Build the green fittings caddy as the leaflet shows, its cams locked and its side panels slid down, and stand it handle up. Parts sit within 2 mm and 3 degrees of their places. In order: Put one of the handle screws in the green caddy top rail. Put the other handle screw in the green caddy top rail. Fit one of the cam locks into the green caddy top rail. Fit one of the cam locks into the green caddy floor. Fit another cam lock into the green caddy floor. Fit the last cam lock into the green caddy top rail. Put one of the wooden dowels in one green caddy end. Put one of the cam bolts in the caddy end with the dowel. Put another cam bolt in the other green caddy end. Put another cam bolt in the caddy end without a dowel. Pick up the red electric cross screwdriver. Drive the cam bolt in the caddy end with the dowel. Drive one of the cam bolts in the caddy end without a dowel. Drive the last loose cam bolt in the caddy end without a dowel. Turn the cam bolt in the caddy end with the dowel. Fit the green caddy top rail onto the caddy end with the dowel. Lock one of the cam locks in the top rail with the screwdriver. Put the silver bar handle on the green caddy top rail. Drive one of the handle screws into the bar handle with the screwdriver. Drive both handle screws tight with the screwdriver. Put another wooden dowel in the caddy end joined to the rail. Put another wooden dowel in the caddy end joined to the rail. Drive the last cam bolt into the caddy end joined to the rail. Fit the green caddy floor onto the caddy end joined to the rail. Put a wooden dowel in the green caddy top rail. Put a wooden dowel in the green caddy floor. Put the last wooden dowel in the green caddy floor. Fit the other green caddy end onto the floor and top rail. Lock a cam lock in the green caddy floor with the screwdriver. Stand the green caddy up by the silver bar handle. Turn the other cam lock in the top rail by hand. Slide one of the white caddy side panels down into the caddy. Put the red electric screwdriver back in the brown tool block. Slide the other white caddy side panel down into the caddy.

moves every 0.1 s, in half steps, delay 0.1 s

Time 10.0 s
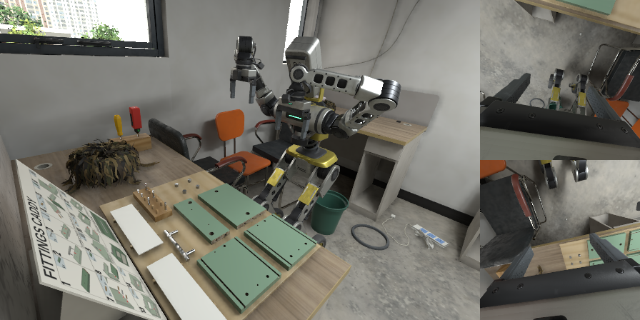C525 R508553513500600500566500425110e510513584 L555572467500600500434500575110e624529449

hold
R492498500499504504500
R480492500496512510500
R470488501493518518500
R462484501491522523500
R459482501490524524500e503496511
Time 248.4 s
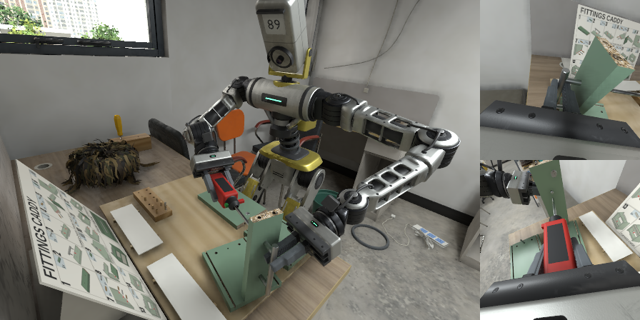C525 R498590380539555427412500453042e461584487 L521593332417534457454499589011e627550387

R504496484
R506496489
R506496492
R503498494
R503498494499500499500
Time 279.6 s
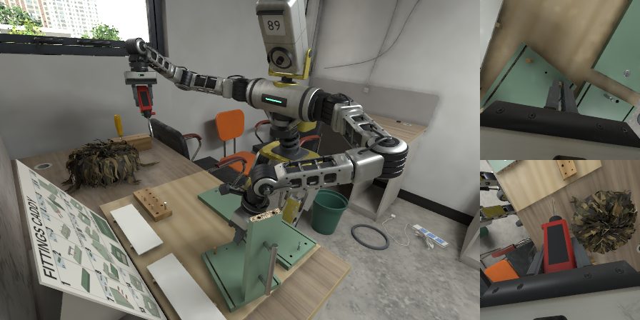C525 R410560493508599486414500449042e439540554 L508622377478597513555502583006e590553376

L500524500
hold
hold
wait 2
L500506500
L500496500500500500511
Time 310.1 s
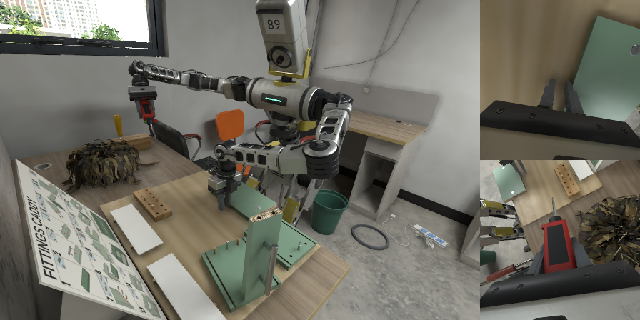C525 R408574502527584452412501452042e449544572 L497629423500600500574500567019e557560385

hold
L501500501
L500496500
L497476497
L493448493501500501514
L500424489508498503500
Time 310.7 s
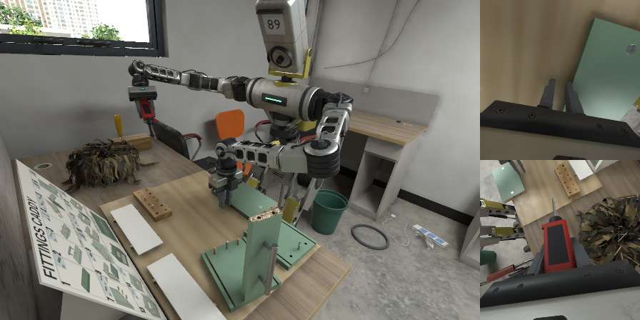C525 R408574502527584452412501452042e449544572 L497626423500600500574500567020e557560385

L511412486518496504500e540458475
L521416482527496507500e560468472
L526426480532496507500
L529432478535494507500
L529432478537494509500
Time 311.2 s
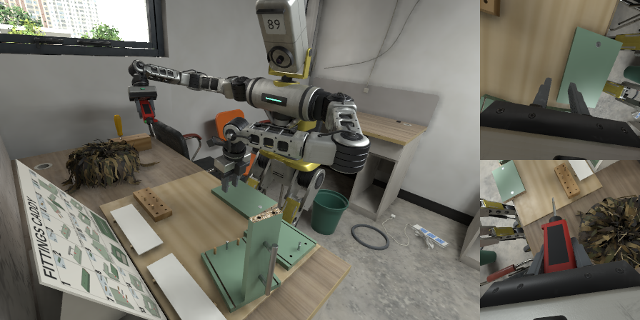C525 R408574502527584452412501452042e449544572 L501604418494597522572489569034e569552379

L530432479537494509500
L528436481535494507500
L527440482537494506500
L527446485537494506500
L528454489537494503500
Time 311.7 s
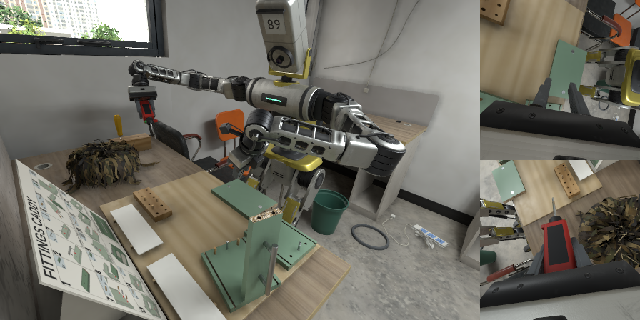C525 R408574502527584452412501452042e449544572 L509587413485584553569471566034e587551376

L528458492537494503500
L527464493535494502500
L527470496537494500500e535506505
L527476499538494499500e532504505
L527478499537494498500e531510506
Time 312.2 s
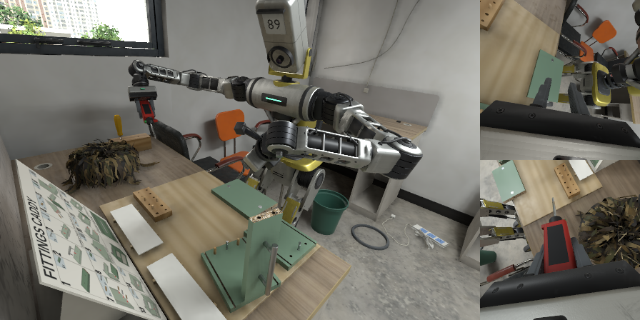C525 R408574502527584452412501452042e449544572 L516576411479561577566451557034e597553377

L528482500535492496500
L530486502535492496500
L531490503534490495500
L532494505534488492500
L532498507534488489500
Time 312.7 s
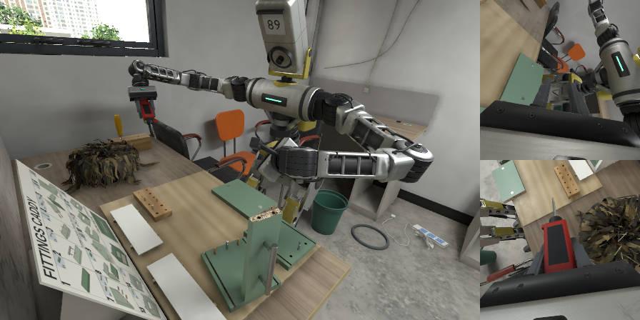C525 R408574502527584452412501452042e449544572 L524572411474534590560432543034e607557380

L532504507534488489500
L532510507531486489500
L534514509528484486500
L531516512526484486500
L528520512523484489500e545508526
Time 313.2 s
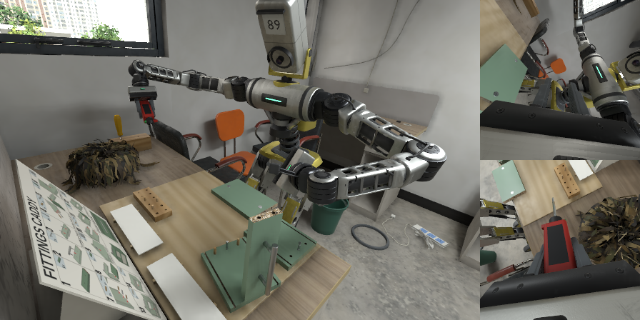C525 R408574502527584452412501452042e449544572 L533574414464510593546416528034e619558384

L527522510520484489500e544520530
L524524510516484487500e541518530
L523524512516486487500e538514530
L524528513516484487500e536512532
L522536514514482489500e539510534
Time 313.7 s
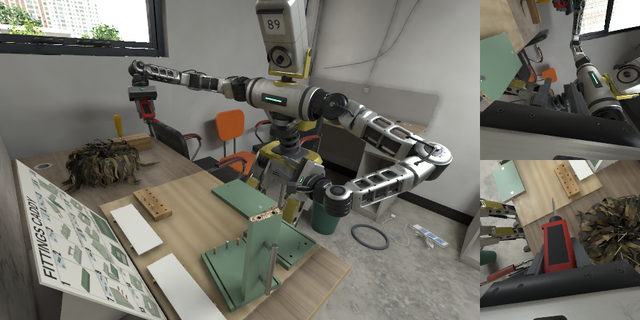C525 R408574502527584452412501452042e449544572 L539580417451500587533407518034e631561392

L521540516513482487500e535508533
L521546519513482487500e534508534
L522556526513478487500e535508539
L522566529513476487500e536516546
L522580534513474487500e536536563
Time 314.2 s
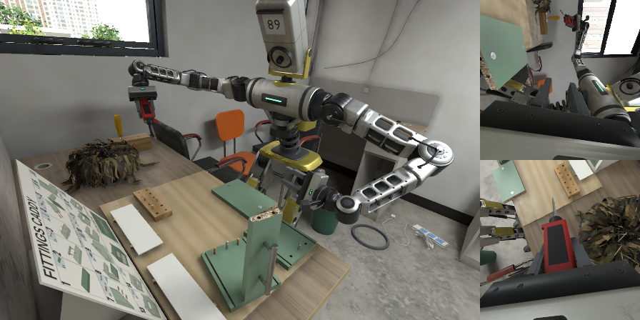C525 R408574502527584452412501452042e449544572 L545593422435496576519403512034e641563401

L522592537513472487500e537558587
L522596540511470486500e534566606
L519596540511472486500e524566616
L517594540511472486500e511560618
L508586534510474487500e500544592
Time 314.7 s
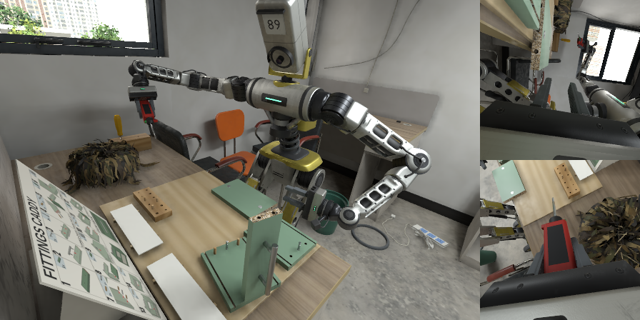C525 R408574502527584452412501452042e449544572 L551618432417497555505400503034e650577426

L484556518504484490500e490532544
L465524504e483526505
L473506498e489516494
L492500500500500500500e497504497
hold
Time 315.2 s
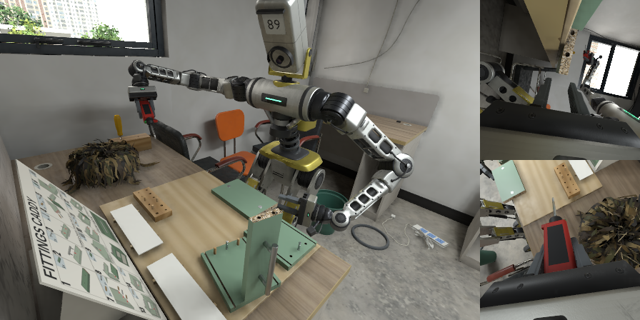C525 R408574502527584452412501452042e449544572 L546628436411500547500400500034e647586438

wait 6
L501500499
hold
hold
L497502500
L483502497
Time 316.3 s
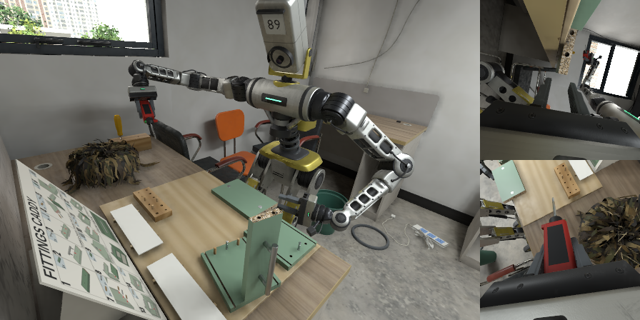C525 R408574502527584452412501452042e449544572 L547628435411500546500400500034e647586438

L469502494500502500500
L466500494
L468500495
L470500495
L475500497
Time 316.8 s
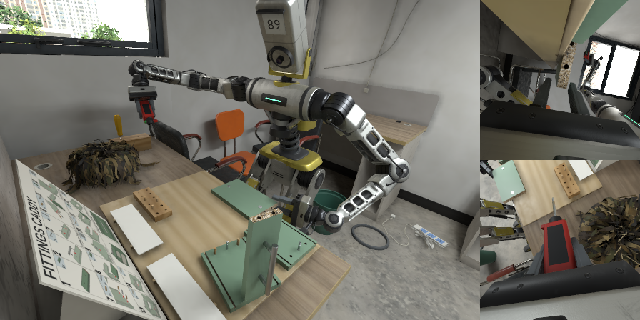C525 R408574502527584452412501452042e449544572 L539628434412500547500400500034e643591435

L484500498
hold
L500500500
L501498499500500500466
hold
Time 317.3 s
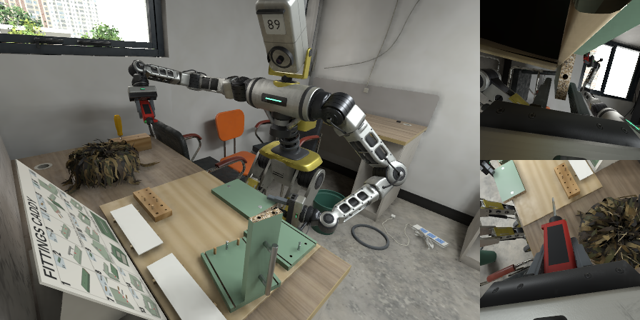C525 R408574502527584452412501452042e449544572 L536628434412500547500400500034e641593434

L500500500
hold
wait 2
L500476500
L500448500
L497428497497502500500e523462475
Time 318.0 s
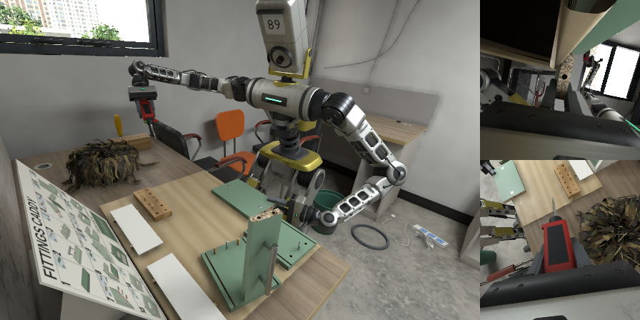C525 R408574502527584452412501452042e449544572 L536627434412501547499400500016e642592434

L494426491494502500500e520456463
L489434480486504491500e513450445
L485448470479508484500e504444424
L482458464475508483500e492436412
L482462462473508481500
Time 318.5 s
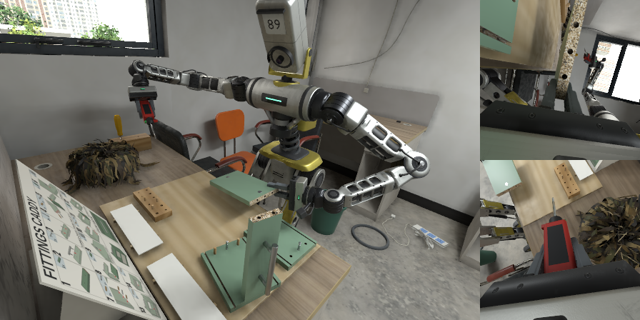C525 R408574502527584452412501452042e449544572 L534610430414515549489401512016e647578420

L483462463472508480500
L481462463473508481500
L481464463473508481500
L481462460473508481500
L479462459475508483500
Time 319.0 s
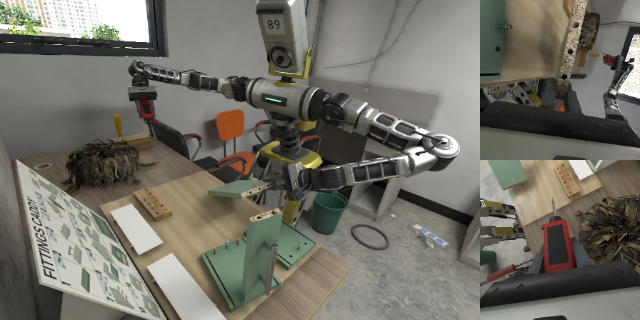C525 R408574502527584452412501452042e449544572 L529601420425546547471412538016e640556398

L476460459475506486500
L476460456472504486500
L478458455470504484500
L476456453470504484500
L476454453470504484500
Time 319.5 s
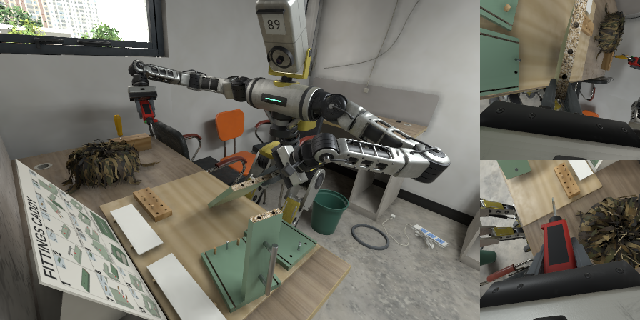C525 R408574502527584452412501452042e449544572 L524591408439571535458434562016e629564391

L476454453470504484500
L478454452469504486500
L479454450468502487500
L478452449468502487500
L478452449469504486500
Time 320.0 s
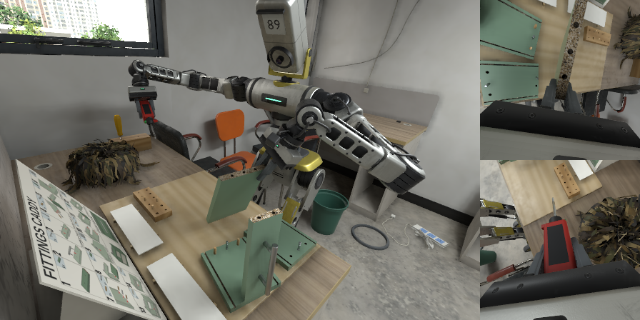C525 R408574502527584452412501452042e449544572 L518579395455588513451463579016e606566382

L478452449469504486500e434456481
L479454450468502487500e451438484
L481460455469502488500e468434487
L488492470480502494500e489456494
L494522486493502499500e510482499
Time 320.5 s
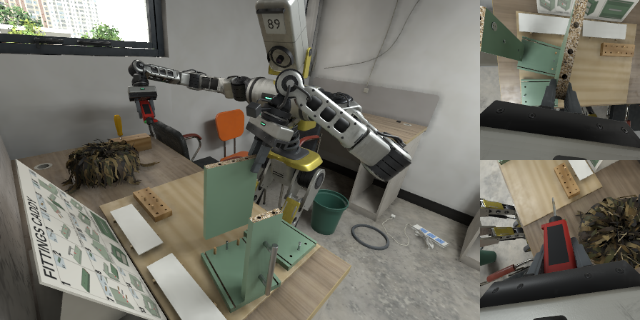C525 R408574502527584452412501452042e449543572 L513568381469594487449496586016e590553377

L501522496497500500500e511494500
Le506496500
L499498501
L500498500
hold
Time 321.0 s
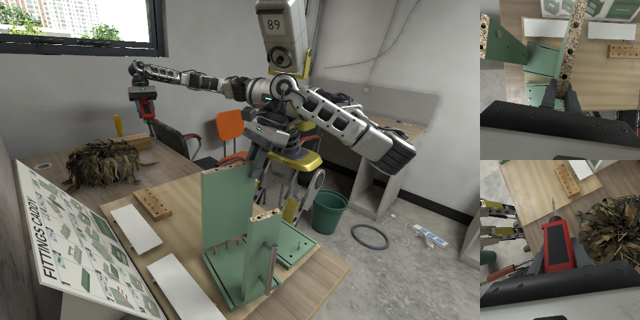C525 R408574502527584452412501452042e449544572 L512571379471594484450500586016e592550376

L500496500499500501500
hold
hold
hold
L503504500
L504510499497502503500
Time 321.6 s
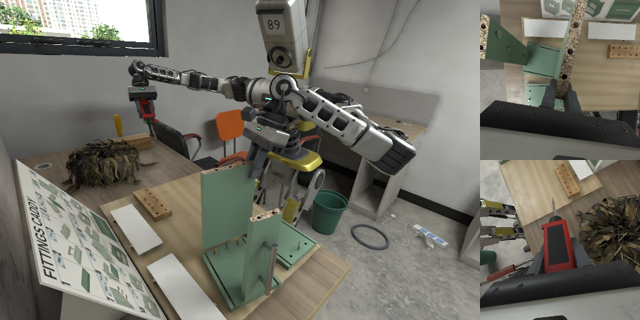C525 R408574502527584452412501452042e449544572 L512571379471594483450500586016e592550376

L504512499
L503512500
L500510500
L500510500
L501512499
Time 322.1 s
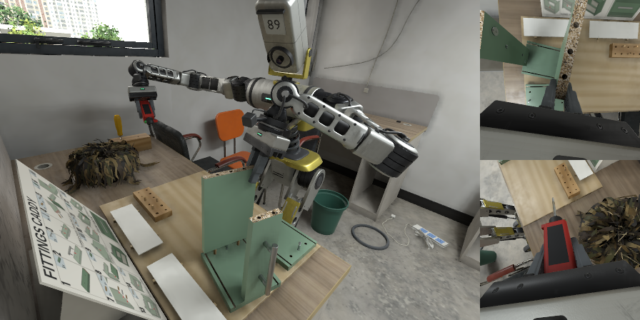C525 R408574502527584452412501452042e449544572 L512575379470594483451500587016e594552377

L500514500
L500516500
L500522500
L500522497
hold
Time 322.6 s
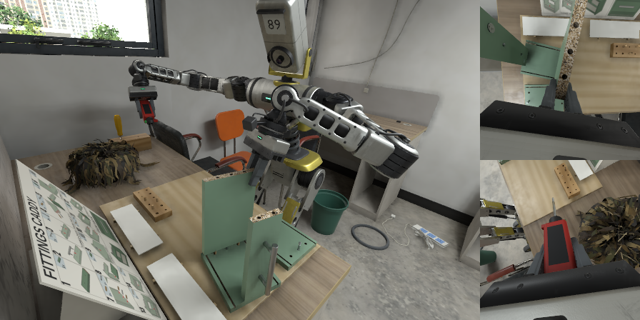C525 R408574502527584452412501452042e449544572 L513577379470594482450500587016e595553377

hold
L500508500500500500500
L501502501500500500512
L501498501
hold
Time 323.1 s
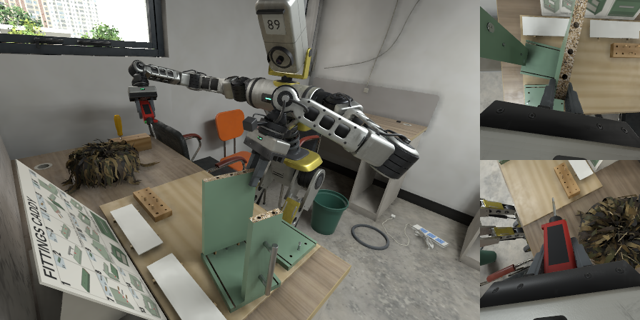C525 R408575502527584452412501452042e449544572 L513577379469594482450500587028e595553377

hold
L497500500
L482502490497500506500
L465502478494500511500
L456504473493500513500
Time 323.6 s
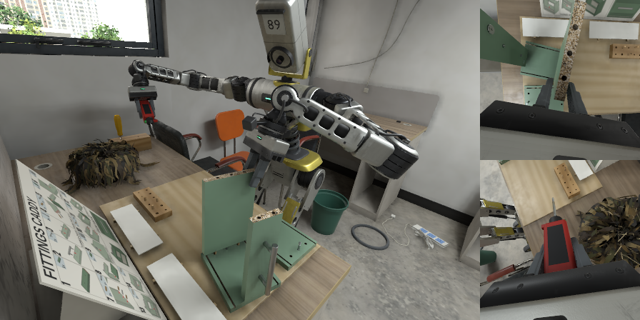C525 R408574502527584452412501452042e449544572 L511577379468593482450500587028e594553377

L456504473491500514500
L459504476493500513500
L465502478493500510500
L477500488496500507500
L493500496
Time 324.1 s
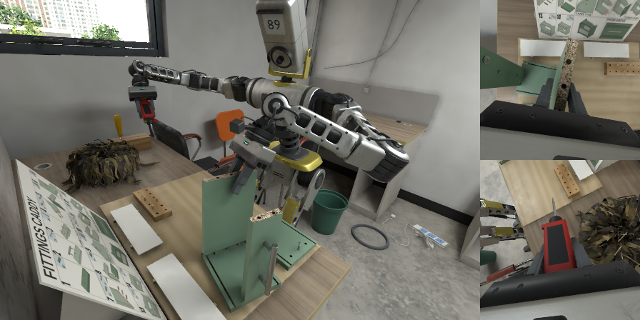C525 R408574502527584452412501452042e449544572 L500578372458587476451500587028e590556377

hold
L501500499500500500472
hold
hold
hold
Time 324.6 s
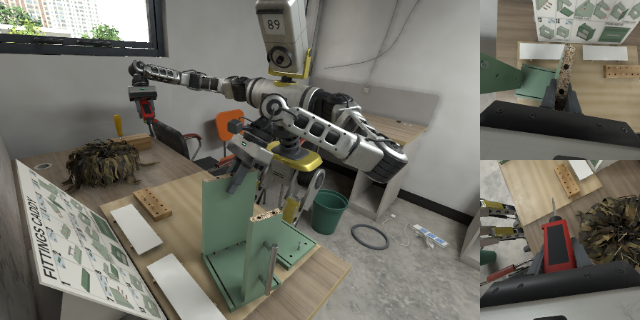C525 R408574502527584452412501452042e449544572 L499578371457587475450500587016e590556377

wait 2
L501510499
L500520500
L500530500
L501542499
L501548499
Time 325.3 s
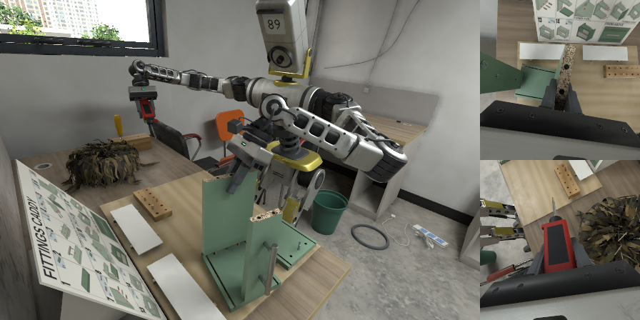C525 R408574503527583452412501452042e449544572 L499578371457587475450500587016e589556377

L501554499
hold
hold
L504542499
hold
hold
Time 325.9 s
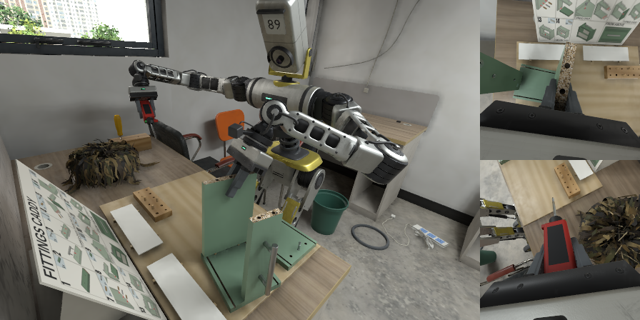C525 R408574503527583452412501452042e449544572 L499580371455586474450500587016e591558377

L511546503
L518548507
L515552507503500494500
L508548503
L494546494
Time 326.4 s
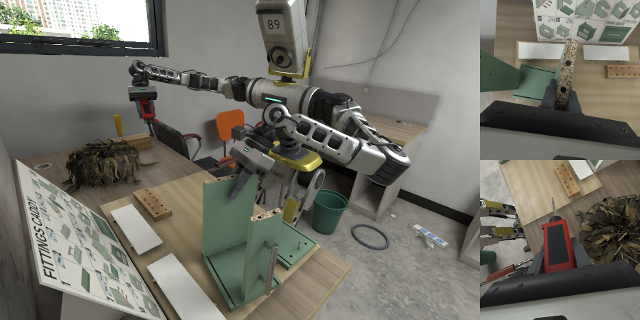C525 R408574503527583452412501452042e449544572 L500582372454585474450500587016e593558378

L482546487
L485548487
L492546491
L507548501
L518550507
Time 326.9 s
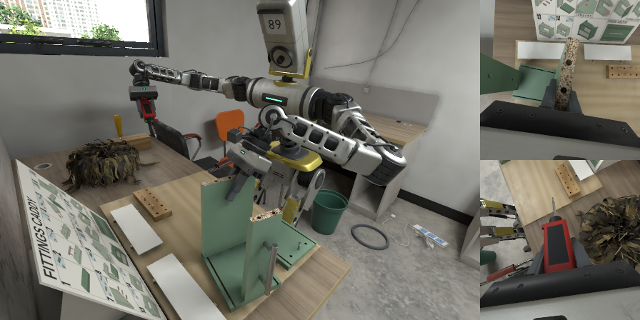C525 R409574503527583452413501452042e449544572 L498583371456586474450500587016e590559378

L518552507
L513554504
L497554494
L482548487
L483546489
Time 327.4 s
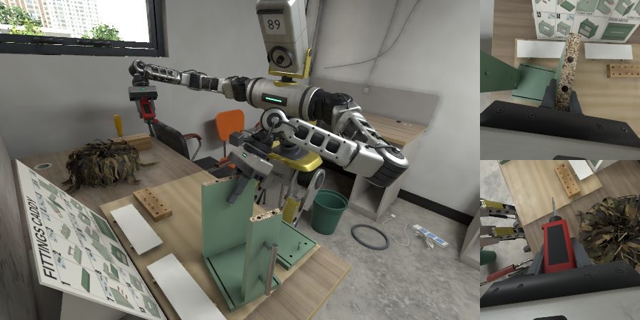C525 R409574503527583452412501452042e448544572 L499585372455586474450500587016e592560378

L489548491
L504550499
L517552506
L517552506
L508554503
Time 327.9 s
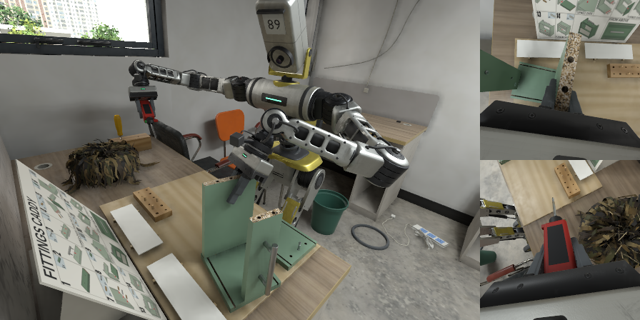C525 R408574503527583452412501452042e449544572 L499585372455585474450500587016e593560378

L494554494
L482556487
L482556487
L489554489
L503554497
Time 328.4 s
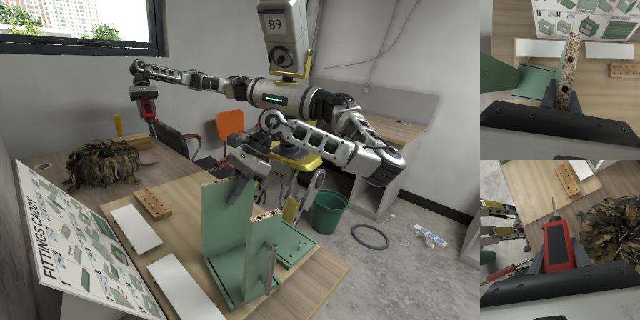C525 R409574503527583452413501452042e449544572 L499585372456586475450500587016e591560378

L516554504
L516554504
L508554503
L494554494
L482554487
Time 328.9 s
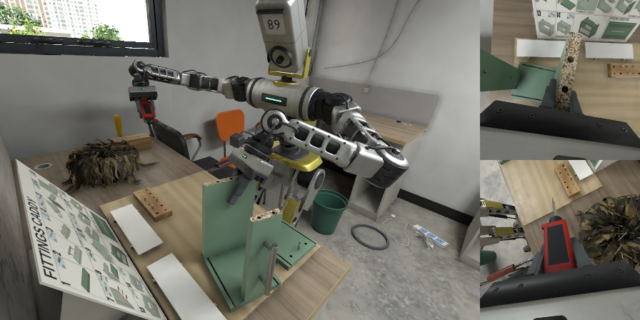C525 R408574503527583452412501452042e449544572 L499586372455586474450500587016e593560378

L482554487
L489554489
L501554496
L516554504
L516554504
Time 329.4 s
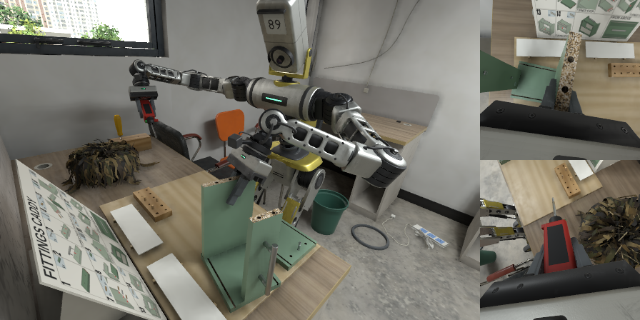C525 R408574503527583452412501452042e449544572 L499586372456586474450500587016e591561378

L508554503
L494556494
L482556487
L482556487
L487554487
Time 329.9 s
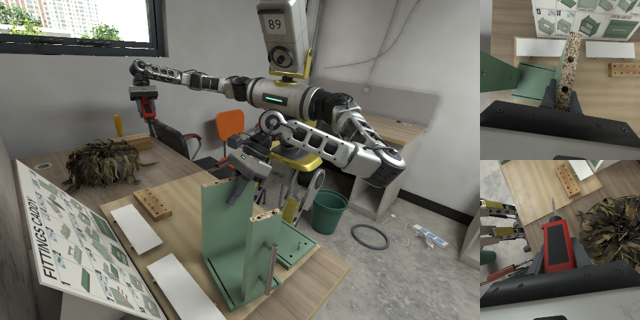C525 R409574503527583452413501452042e449544572 L499586372457587475450500587016e591561378

L501554496
L514554503
L516554504
L508554503
L494556494
